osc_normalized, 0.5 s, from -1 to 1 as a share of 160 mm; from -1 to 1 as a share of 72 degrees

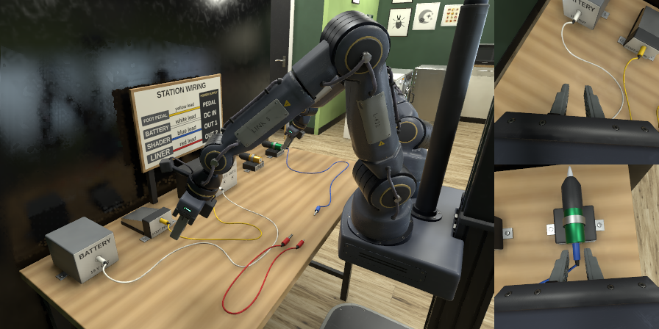R 619 -380 879, 46 0 -89, 1 -100 0, 24. L 427 510 975, 43 20 -88, 42 -91 0, 24. Base. Camera -54 914 1398, 53 -75 -39, -82 -57 -1

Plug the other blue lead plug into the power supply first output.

[-0.378, 0.287, 0.226, 0.001, 0.000, 0.179, 0.56, 0.000, 0.000, 0.000, 0.000, 0.000, 0.000, 0.56, 0.000, 0.000, 0.000]
